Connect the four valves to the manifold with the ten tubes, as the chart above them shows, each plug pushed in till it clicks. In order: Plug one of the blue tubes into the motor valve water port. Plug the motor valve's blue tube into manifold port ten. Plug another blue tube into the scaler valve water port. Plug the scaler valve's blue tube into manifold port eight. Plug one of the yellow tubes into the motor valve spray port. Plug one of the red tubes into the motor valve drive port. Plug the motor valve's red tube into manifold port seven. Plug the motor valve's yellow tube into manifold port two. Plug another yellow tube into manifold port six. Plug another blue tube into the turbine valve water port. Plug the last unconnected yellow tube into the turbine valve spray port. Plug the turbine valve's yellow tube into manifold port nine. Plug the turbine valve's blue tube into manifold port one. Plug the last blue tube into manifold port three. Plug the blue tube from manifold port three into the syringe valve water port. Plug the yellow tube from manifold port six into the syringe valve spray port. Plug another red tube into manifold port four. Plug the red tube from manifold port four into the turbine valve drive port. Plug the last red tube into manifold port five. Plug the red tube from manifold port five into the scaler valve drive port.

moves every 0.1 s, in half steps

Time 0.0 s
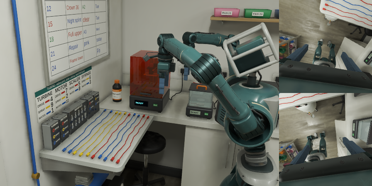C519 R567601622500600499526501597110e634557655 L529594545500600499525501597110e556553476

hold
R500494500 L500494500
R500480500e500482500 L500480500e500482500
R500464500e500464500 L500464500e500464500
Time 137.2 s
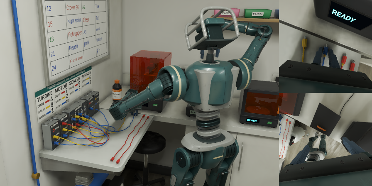C519 R615586689500600499591501542110e683542659 L495687691507585552599500486022e474640589

L500500500500500500478
hold
hold
hold
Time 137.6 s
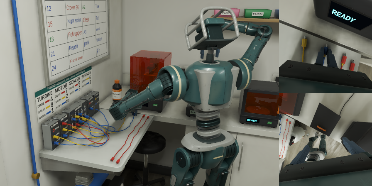C519 R615586689500600499591501542110e683542659 L495687691507585552599500486012e474640589

L498496499
L497472501500496500500
L495444501500488500500
L483424501500470500500
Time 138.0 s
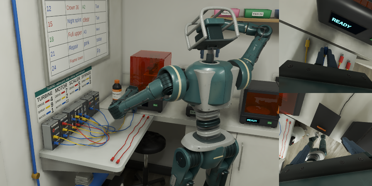C519 R615586690500600499591501542110e683542659 L494680691504585552600500492012e473638589

L468418502500456500500
L457414502500448500500
L451418503500446500500
L441428504499446502500e494474529
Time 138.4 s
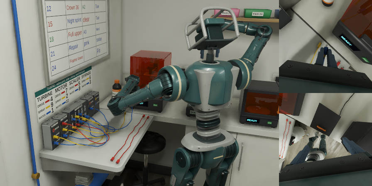C519 R615586689500600499591501542110e683542659 L486664691488585551597499525012e471634593

L430440504500446500500
L419462502500448500500
L411480504500448500500
L406496504500448500500
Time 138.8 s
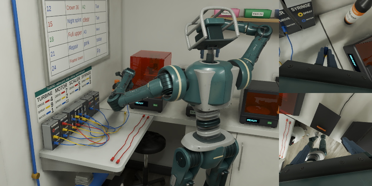C519 R615586689500600499591501542110e683542659 L469655692470586542580499560012e471630598

L405508503500446500500
L409522503499446502500
L414534507501448503500
L421548506502448501500
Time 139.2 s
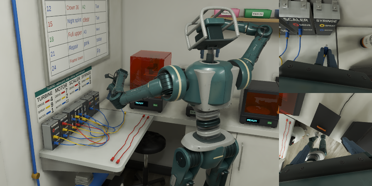C519 R615586689500600499591501542110e683542659 L450659693456586527551499586012e473630605

L431556505502454501500
L446554507500470500500
L464548509
L480528506
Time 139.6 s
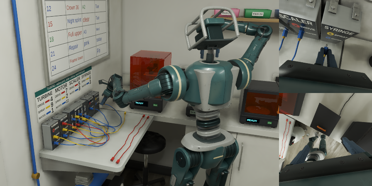C519 R615586690500600499591501542110e683542659 L437671694452586516529499596012e478630611

L488512504
L493502503
hold
hold
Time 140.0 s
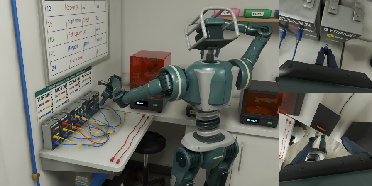C519 R615586690500600499591501542110e683542659 L436672695452586516530499595012e478630612

L491500504
L480500506
L477500507502500501500
L480500506
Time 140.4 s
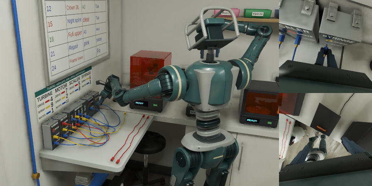C519 R615586690500600499591501542110e683542659 L433672696452586517530498595012e478629614

L482500506
L482500506
L477502507
L474502508
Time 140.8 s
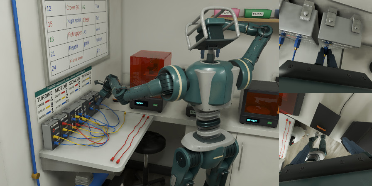C519 R615586689500600499591501542110e683542659 L431672696453587516529498596012e479628616

L477502507501500503500
hold
hold
L495502501
